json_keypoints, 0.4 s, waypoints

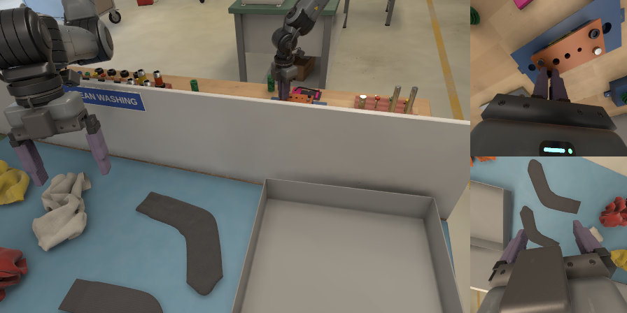R 598 -222 386, 24 0 -97, 0 -100 0, 94. L -1 306 85, 0 0 -100, 93 37 0, 10. Base. Camera 1017 15 727, -75 6 -66, 16 98 -9
{"right": {"points": [568.9, -221.5, 502.7, 598.1, -164.5, 386.3, 598.2, -278.5, 386.3]}, "left": {"points": [-0.4, 305.7, 204.8, 13.4, 311.4, 84.7, -14.8, 300.0, 84.8]}, "base": [0.0, 0.0, 0.000]}

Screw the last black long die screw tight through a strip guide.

{"right": {"points": [568.7, -221.4, 502.3, 597.8, -164.4, 385.9, 597.9, -278.4, 385.9]}, "left": {"points": [-0.4, 306.7, 205.1, 8.0, 301.7, 85.1, -9.5, 312.0, 85.2]}, "base": [0.1, 0.1, 0.000]}
